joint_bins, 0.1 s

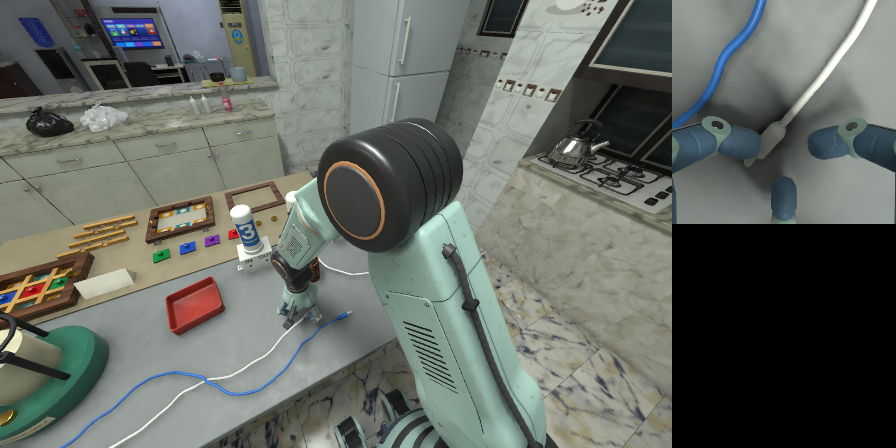R joints -18 23 119 -7 29 -1, 376 129 26, 0 0 -100, 91 41 0, 35, tips 0 -25 133, 22 13 132, -22 12 133. Torso joints 225. Base. Camera 50 175 678, 66 -31 -68, -42 -91 0

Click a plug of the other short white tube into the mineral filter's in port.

126 129 129 127 127 133 61 128 128 128 128 128 128 129 128 128 128 128 128 128
